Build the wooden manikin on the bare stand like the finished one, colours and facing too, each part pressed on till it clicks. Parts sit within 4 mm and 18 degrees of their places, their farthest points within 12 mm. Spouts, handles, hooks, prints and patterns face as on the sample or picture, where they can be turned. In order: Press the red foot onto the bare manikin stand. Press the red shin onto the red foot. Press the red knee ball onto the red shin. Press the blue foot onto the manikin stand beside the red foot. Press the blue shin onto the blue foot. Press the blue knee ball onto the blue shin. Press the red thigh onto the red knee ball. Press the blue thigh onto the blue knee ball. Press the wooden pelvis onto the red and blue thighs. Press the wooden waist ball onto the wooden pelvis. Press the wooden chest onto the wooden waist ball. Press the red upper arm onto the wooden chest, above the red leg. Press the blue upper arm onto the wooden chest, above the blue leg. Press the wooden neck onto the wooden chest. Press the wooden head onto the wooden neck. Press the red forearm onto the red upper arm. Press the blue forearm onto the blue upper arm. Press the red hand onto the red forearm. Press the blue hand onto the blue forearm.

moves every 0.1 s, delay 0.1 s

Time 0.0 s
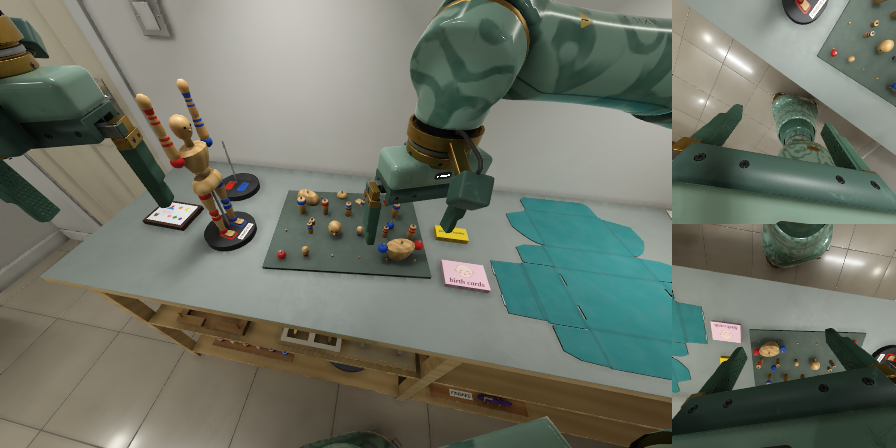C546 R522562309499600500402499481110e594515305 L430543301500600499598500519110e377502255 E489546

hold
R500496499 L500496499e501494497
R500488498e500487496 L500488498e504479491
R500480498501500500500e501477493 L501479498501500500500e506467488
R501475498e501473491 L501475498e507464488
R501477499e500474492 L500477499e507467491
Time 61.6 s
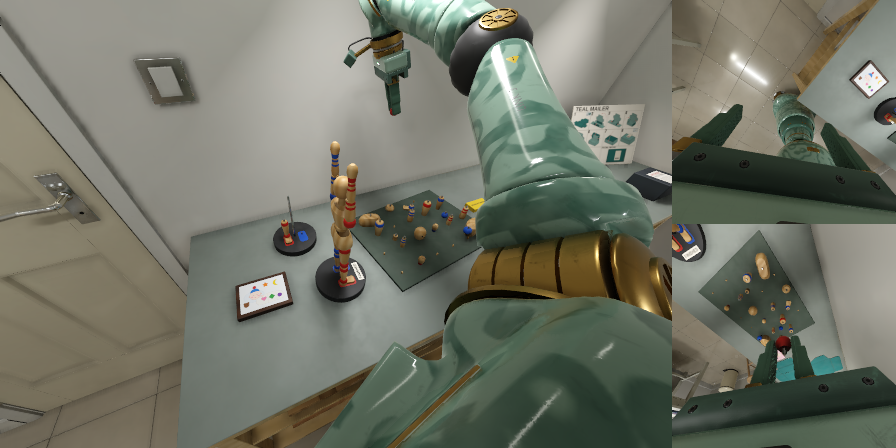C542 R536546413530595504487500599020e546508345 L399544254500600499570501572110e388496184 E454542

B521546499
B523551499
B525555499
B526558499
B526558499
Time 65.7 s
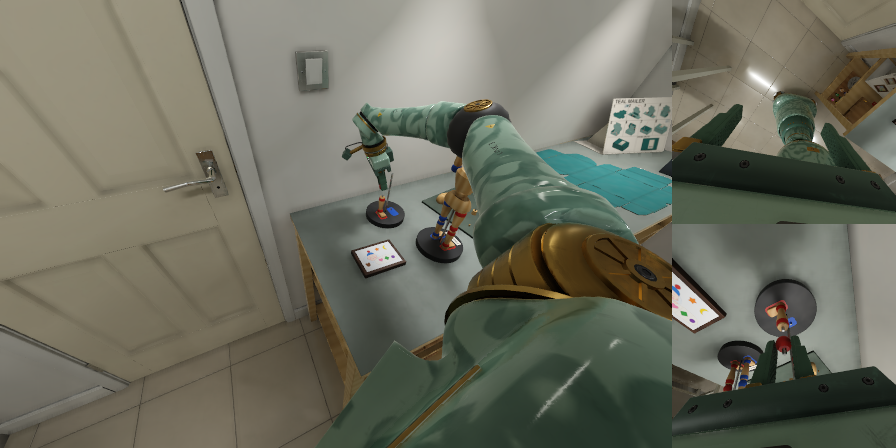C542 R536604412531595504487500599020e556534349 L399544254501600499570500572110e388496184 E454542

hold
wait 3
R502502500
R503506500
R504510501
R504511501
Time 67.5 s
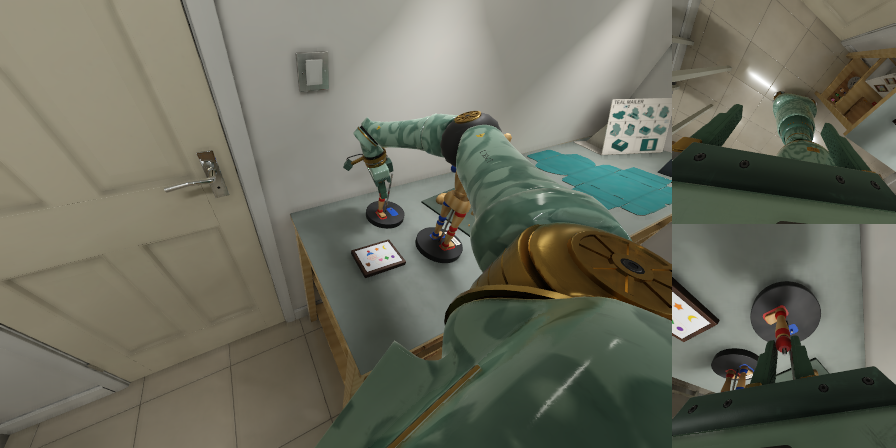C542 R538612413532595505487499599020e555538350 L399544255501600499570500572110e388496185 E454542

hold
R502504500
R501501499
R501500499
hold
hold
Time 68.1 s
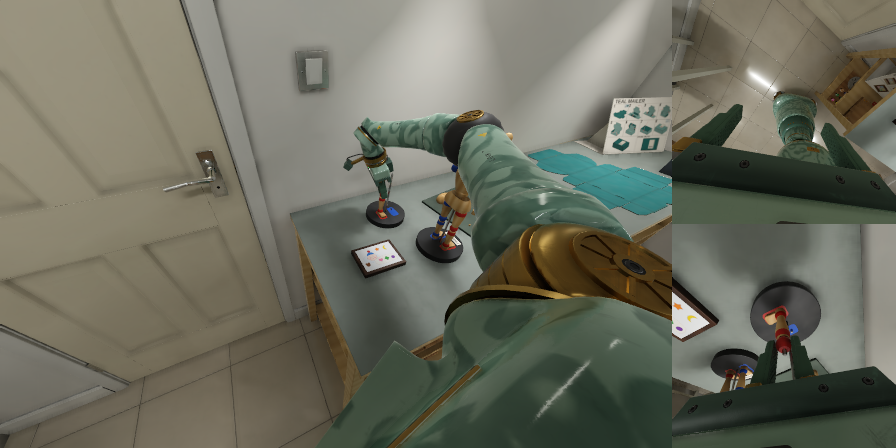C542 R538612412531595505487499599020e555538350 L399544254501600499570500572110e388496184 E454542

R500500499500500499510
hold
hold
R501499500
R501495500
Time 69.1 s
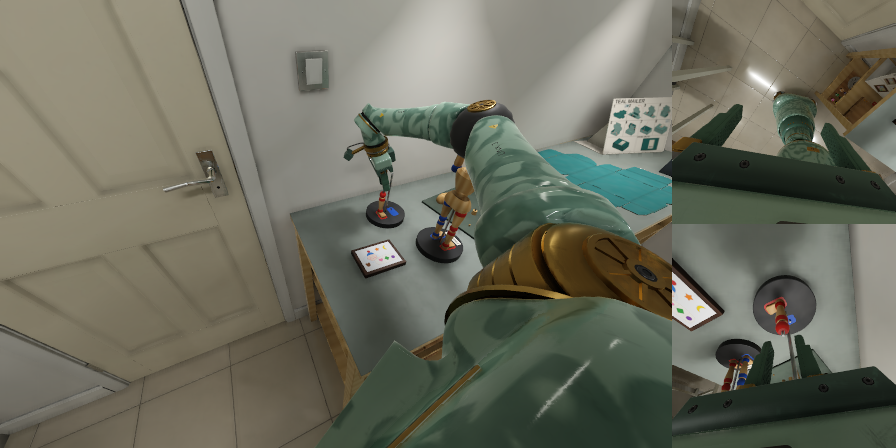C542 R538600412532595505487499599030e557534349 L399544254501600499570500572110e388496184 E454542

R499445493
R499443492
R498443492
R498444492499500500500
R498443492
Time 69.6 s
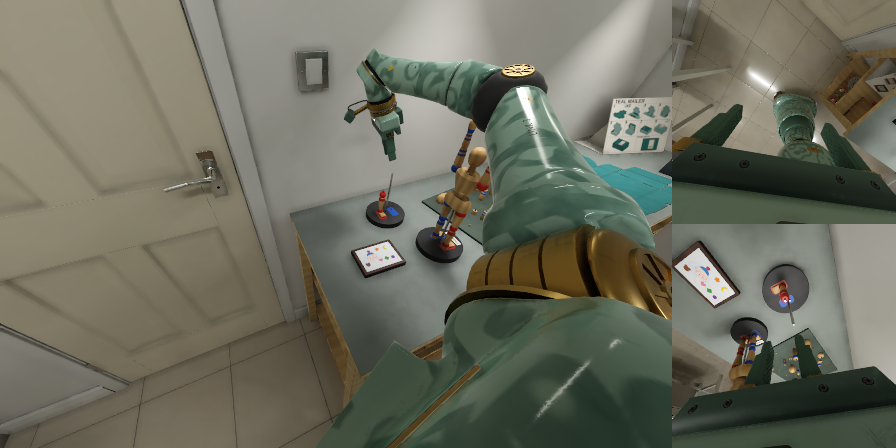C542 R537572409532595505487499599030e561522346 L399544254501600499570500572110e388496184 E454542

R499443492
R498447492
R498454493
R499466495
R500478497
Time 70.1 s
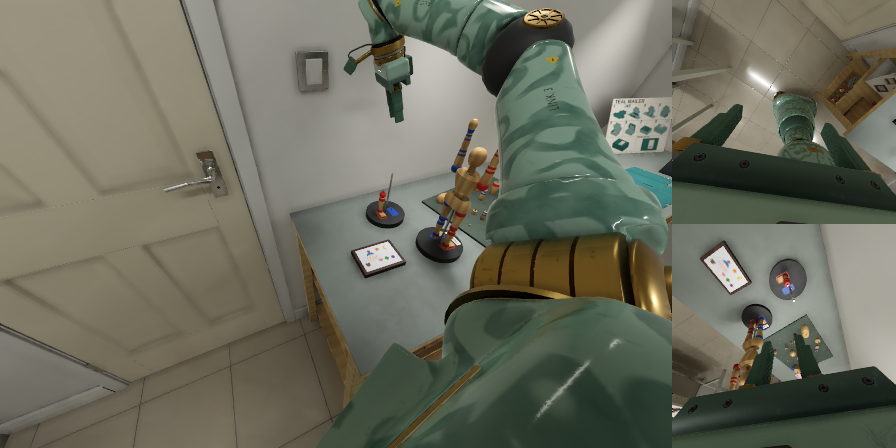C542 R536545405532595505487500599030e557508343 L399544255501600499570500572110e388496184 E454542

R500488498
hold
hold
hold
B500499500
B498497501
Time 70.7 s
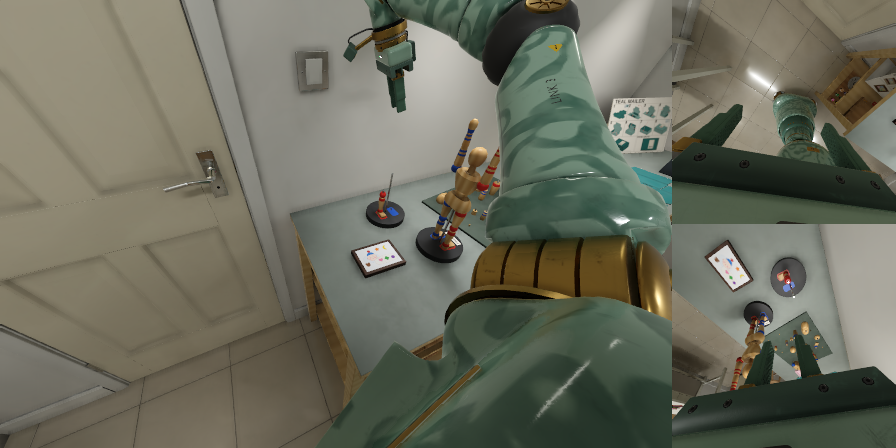C542 R536541405532595504487500599030e555504342 L399544254501600499570500572110e388496184 E454542

B496493501
B494488502
B492484502
B490481503
B488477503
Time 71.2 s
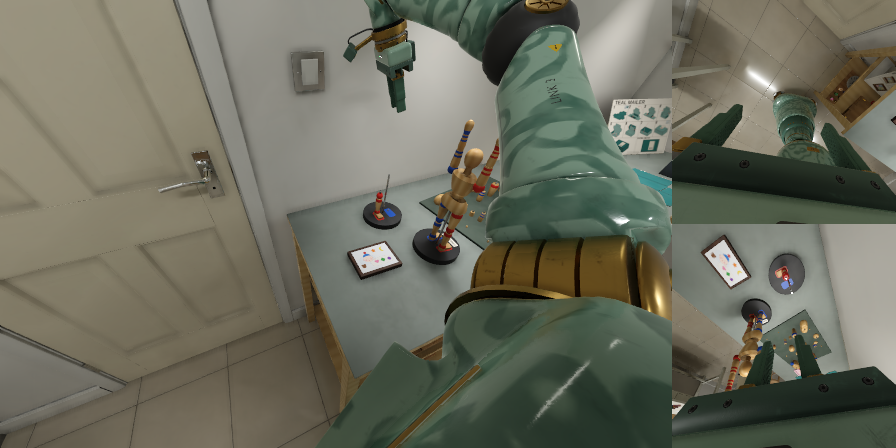C542 R536541405532595504487500599030e555504342 L399544255501600499570500572110e388496184 E454542

B486474504
B484470505
B483468505
B481465505
B480462506
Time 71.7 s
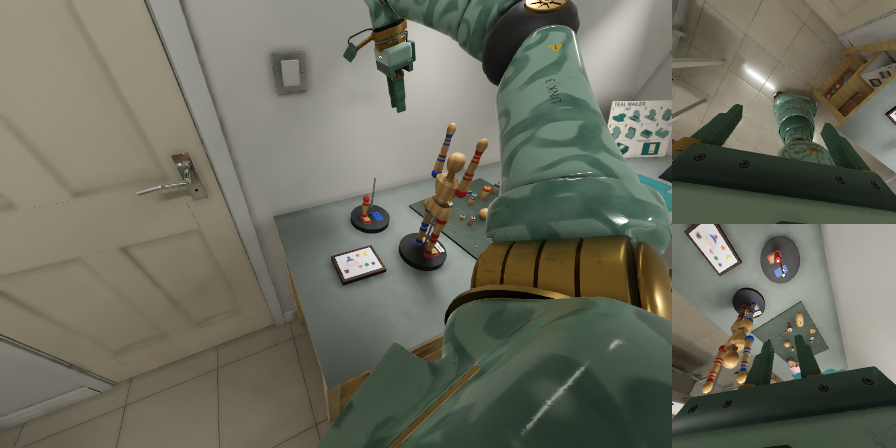C542 R535541405532595504487500599030e555504342 L399544255501600499570500572110e388496184 E454542

B479460506
B478458506
B477456506
B477455507
B477455507
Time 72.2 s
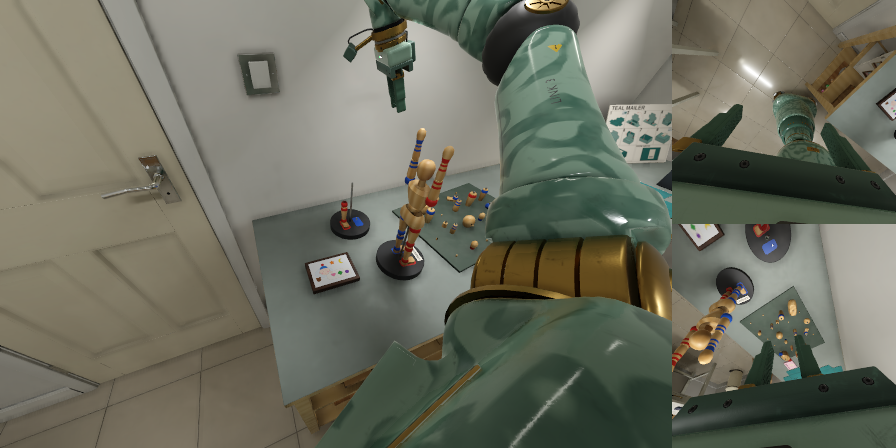C542 R536541405532595504487500599030e555504342 L399544255501600499570500572110e388496184 E454542

B476455507
B475454507
B476454507
B477455507
B477456507
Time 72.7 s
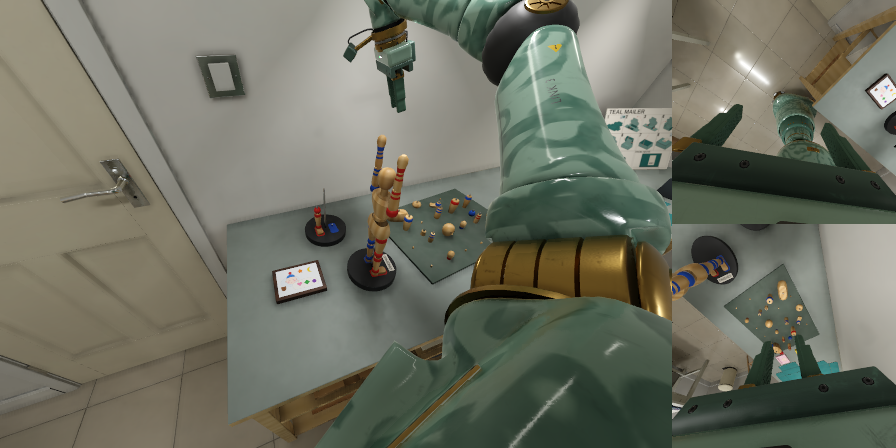C542 R535541405532595504487500599030e555505342 L399544255501600499570500572110e388496184 E454542

B477457506
B478459506
B480461506
B481463506
B482465505
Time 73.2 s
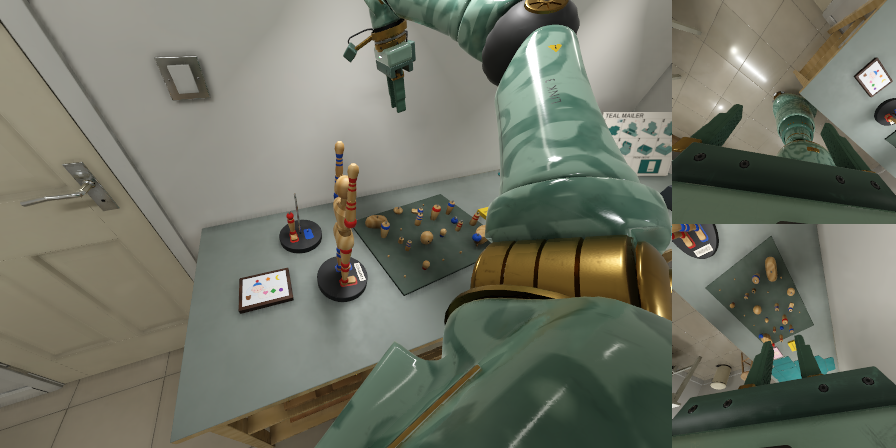C542 R535541405532595504487500599030e555505342 L399544254500600499570501572110e388496184 E454542

B483469504
B485472504
B487475504
B489478503
B490482503
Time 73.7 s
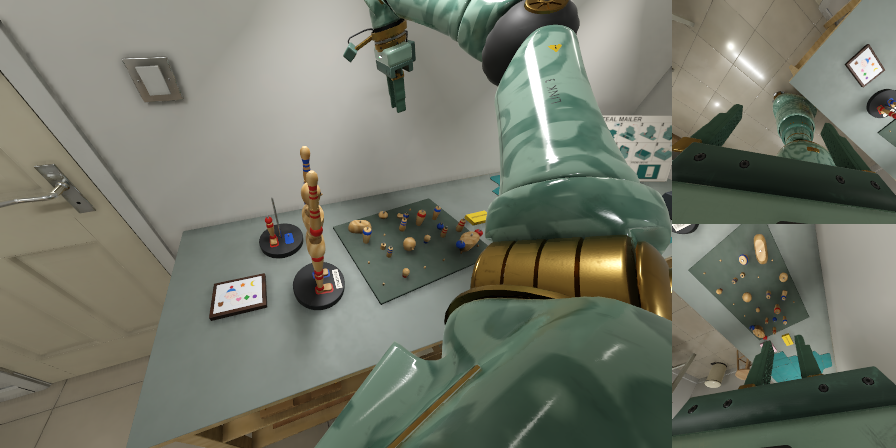C542 R535541405532595504487500599030e555505342 L399544254500600499570501572110e388496184 E454542

B492486502
B495490502
B497494501
hold
hold
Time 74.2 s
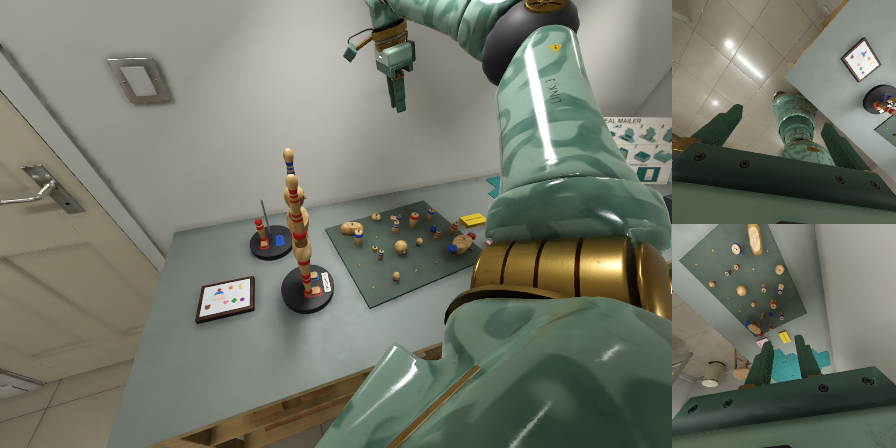C542 R535541405532595504487500599030e555505342 L399544254500600499570501572110e388496184 E454542

hold
hold
hold
R501503500500504501497
R502507499500508503500
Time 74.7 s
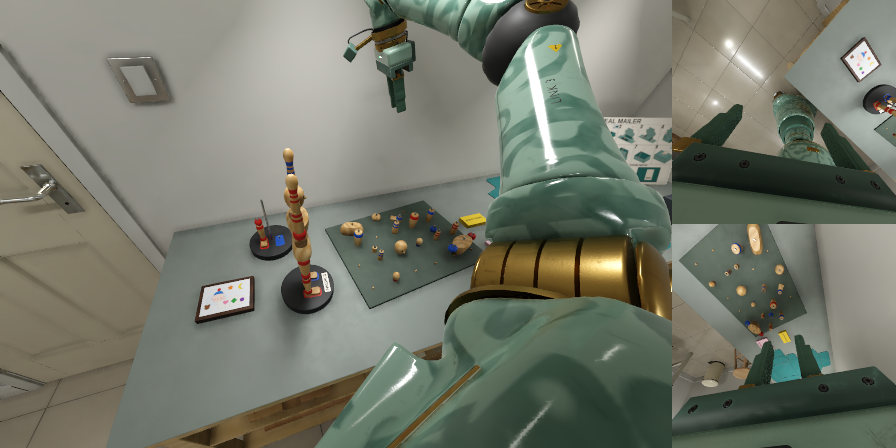C542 R535541405532595504487500599030e555504342 L399544254501600499570500572110e388496184 E454542

R505515499500515505500
R507523500500522507500
R508529501500529509500
R508532501502532510500
R508532500503533511500
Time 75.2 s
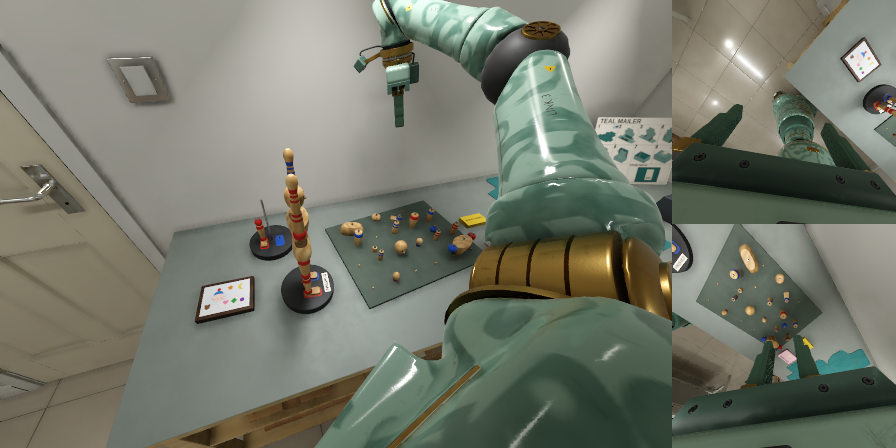C542 R538552405521598495525500597027e559511344 L399544254501600499570500572110e388496184 E454542

R509532500504533510500
R509533500506533509500
R509533500507533508500
R509533501508533508500
R509532501508533507500
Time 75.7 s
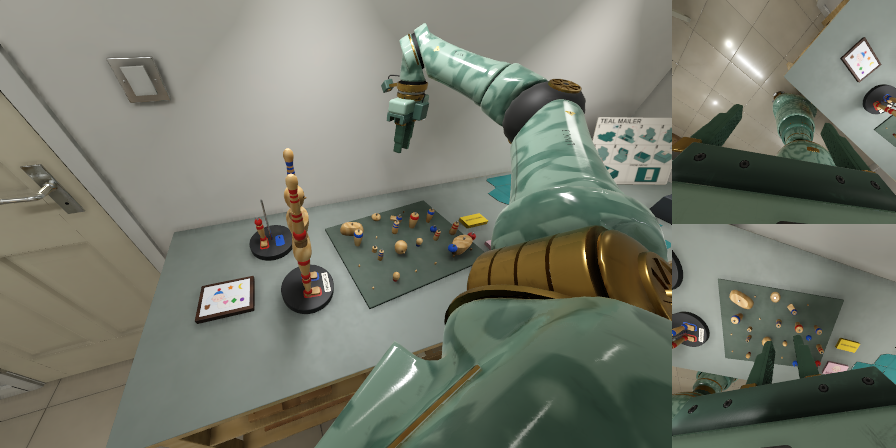C542 R543570405502600499575499566027e573526342 L399544254501600499570500572110e388496184 E454542

R509533501509534506500
R509532501510534504500
R509533501510534503500
R510533501510533502500
R510533501510533501500
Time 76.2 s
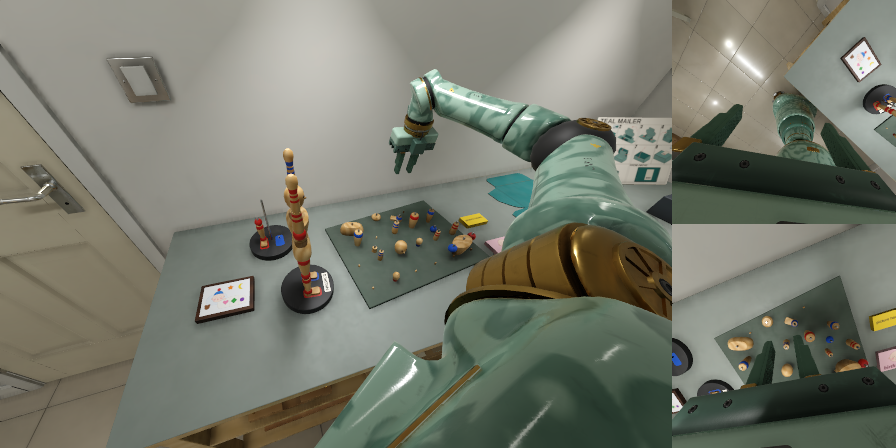C542 R548587406498598518599499512027e586537335 L399544254501600499570500572110e388496184 E454542

R510533501511533499500
R510532501511533498500
R510532500510532497500
R509530500508529497500
R507527500506523496500
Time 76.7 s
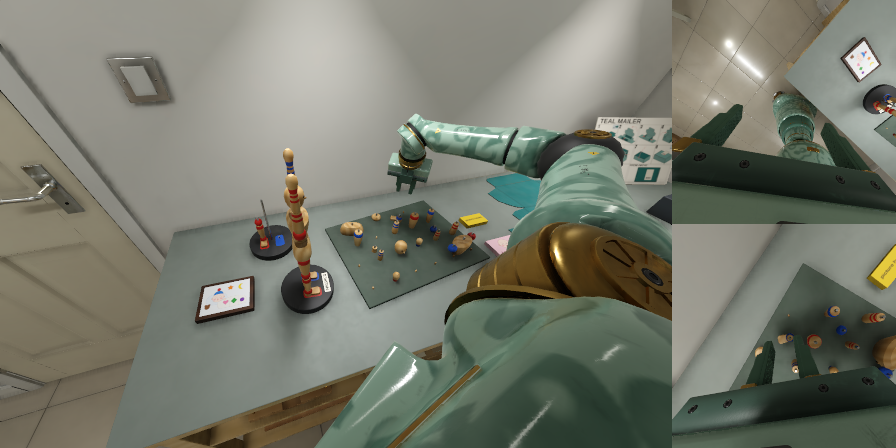C542 R553604406517593533589500455027e589540333 L399544255501600499570500572110e388496184 E454542

R505519500504515497500
R503513500502508499500
R502506499501503500500
hold
R500499500
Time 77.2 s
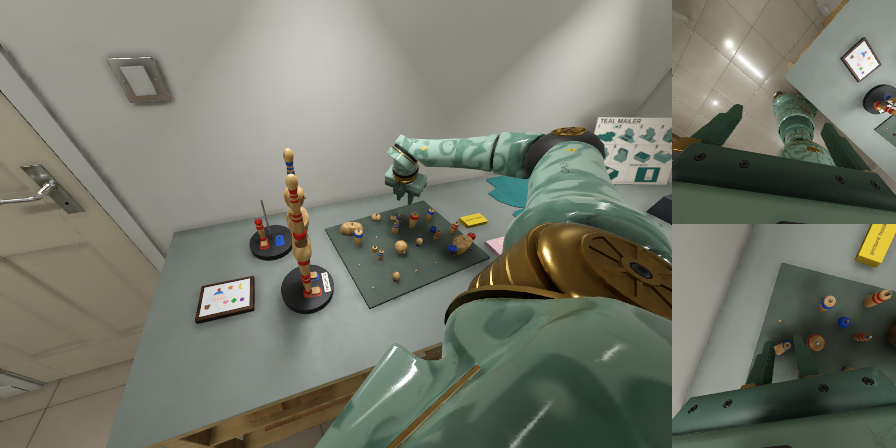C542 R555612406526591534579500439027e586540336 L399544254501600499570500572110e388496184 E454542

hold
hold
hold
R500503499
R499508499
R499515499500499500500
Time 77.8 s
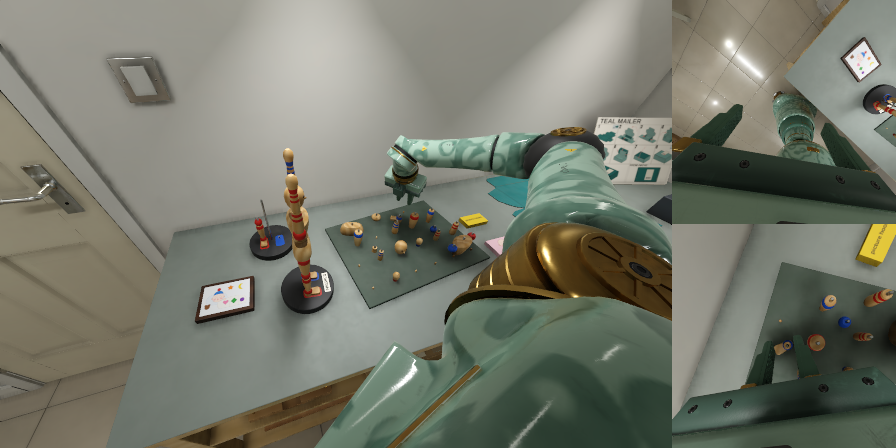C542 R554613406526591534579500439027e585540336 L399544254501600499570500572110e388496184 E454542

R499521499
R498524499500499500500
R499524499500499500500
R500522500
R500519500
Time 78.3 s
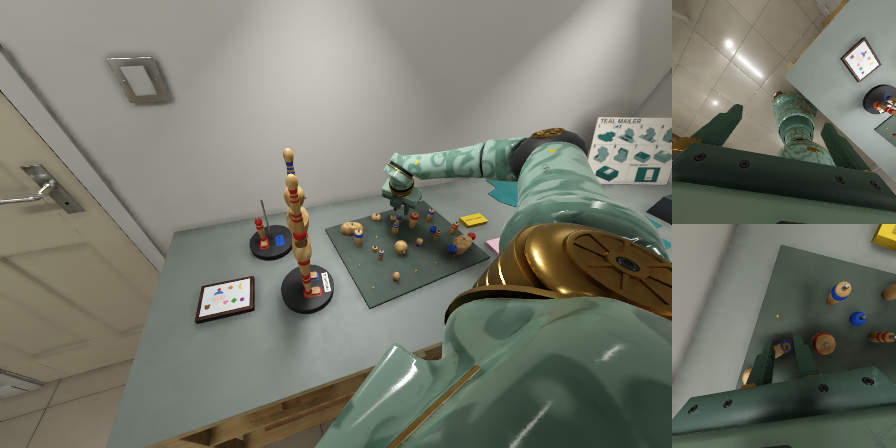C542 R554624406525591534580500440027e582541338 L399544254501600499570500572110e388496184 E454542

R500514500
R499508499
R500503499
hold
hold
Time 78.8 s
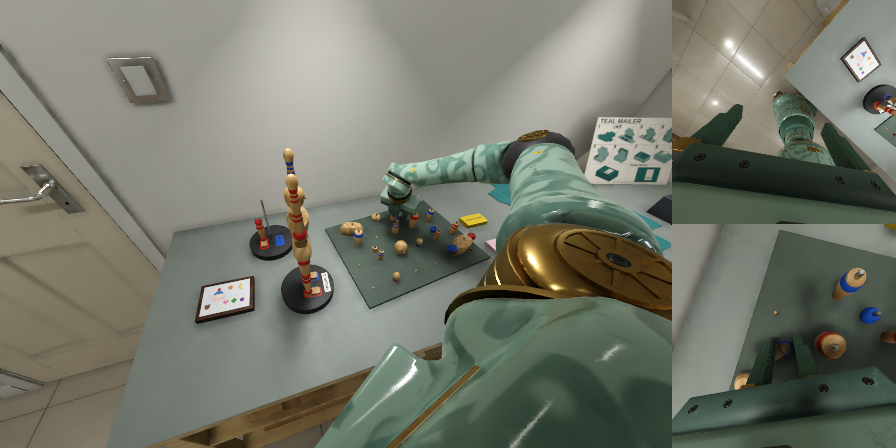C542 R554630406525591534580500441027e580543340 L399544254501600499570500572110e388496184 E454542

R500500500500500500473
hold
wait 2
R501498499
R501493499
R498486499500498500500
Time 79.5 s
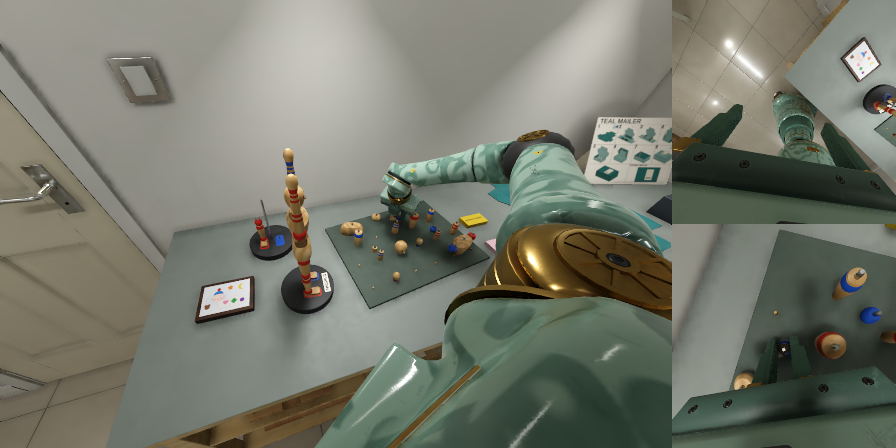C542 R554630406525591534580500441018e580543340 L399544254501600499570500572110e388496184 E454542

R487478497500491500500
R474473493500482500500
R460474490500473500500
R452479488500467500500
R448484487500464500500
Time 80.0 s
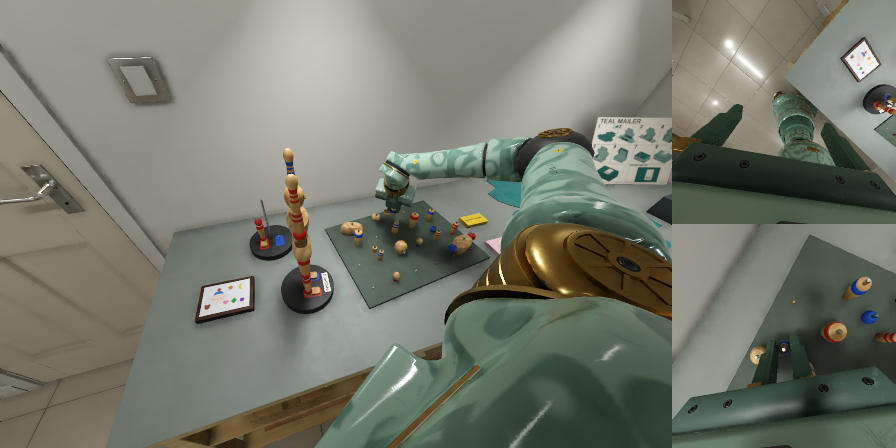C542 R544619404516591539592500461018e584541337 L399544255501600499570500572110e388496184 E454542

R446487487500463501500
R445491486500463501500e490495508
R445495486500464501500
R445498486500464500500
R446501485500464500500
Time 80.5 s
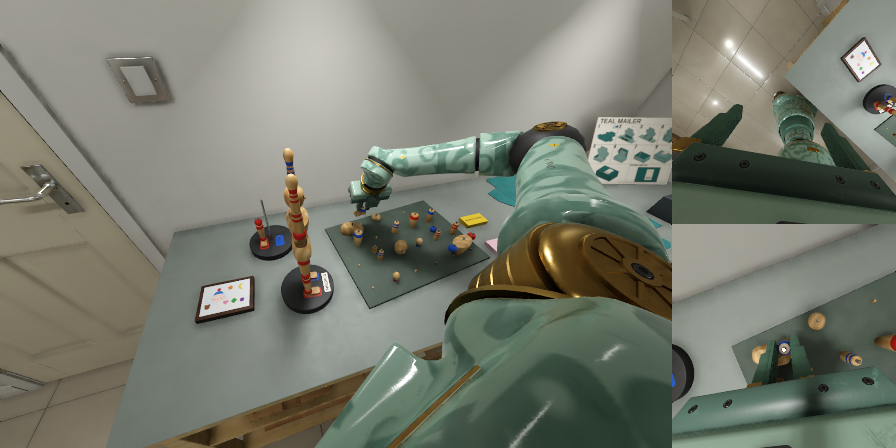C542 R515613397489591541597500526018e580539340 L399544255501600499570500572110e388496184 E454542

R445502485500464501500
R445503486500464501500
R444504485499464501500
R444504485499463501500e462498513
R445504485500464501500e458499512
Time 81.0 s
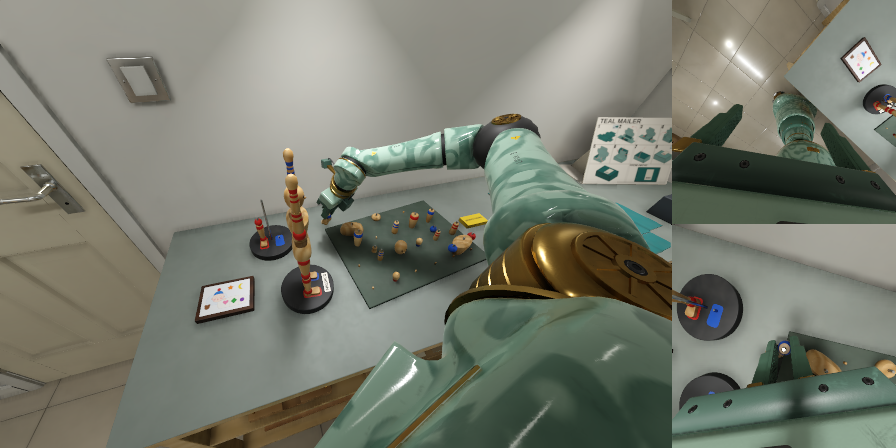C542 R486615390467591526561500579018e566538347 L399544254500600499570501572110e388496184 E454542

R447503486500465501500
R453505487500469500500
R462506489500475500500
R476508492501484501500
R488508496500491501500
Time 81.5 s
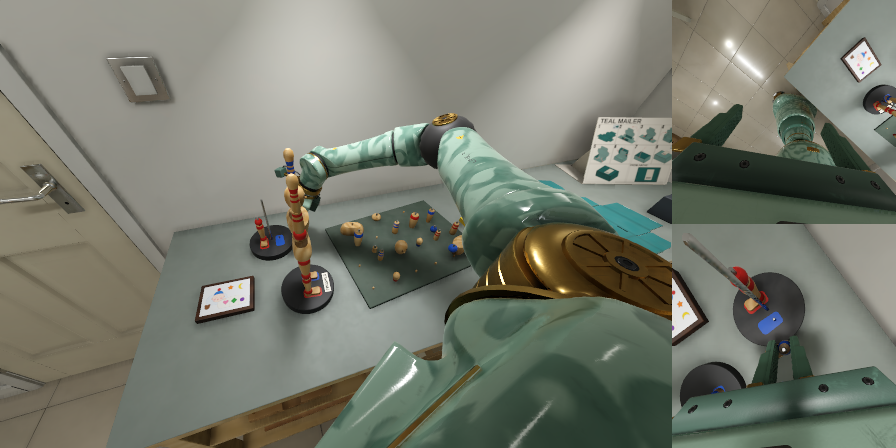C542 R461618383458591503508500600018e544540351 L399544254500600499570500572110e388496184 E454542

R496504499
R499501499500499500500
hold
hold
hold
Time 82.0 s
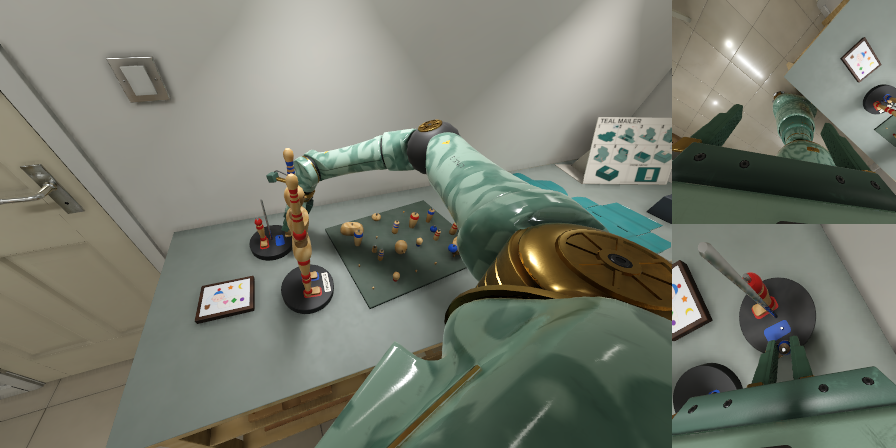C542 R457620382458591500500500600018e540542351 L399544254501600499570500572110e388496184 E454542

hold
hold
R501499500
hold
R501499500
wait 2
R497501499
R493503499500499500500
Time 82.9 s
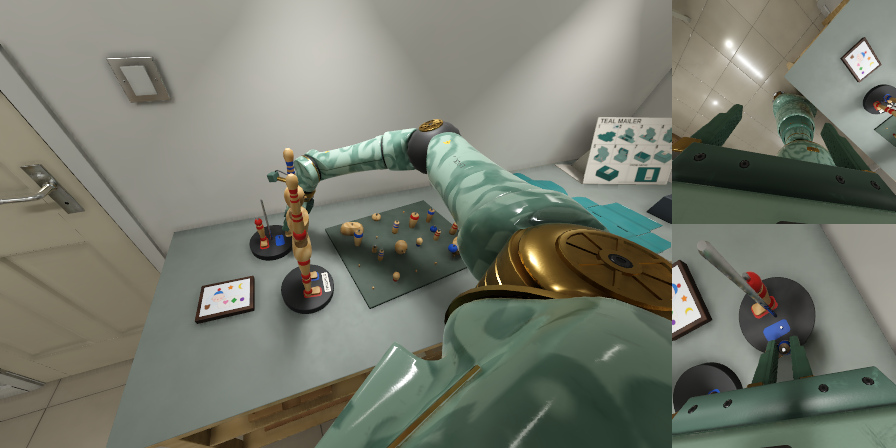C542 R458620382458591500500500600018e541542351 L399544254501600499570500572110e388496184 E454542

R487507499501498499500
R484509498501498499500
R484510498501498500500
R488509498
R494507499500499500500
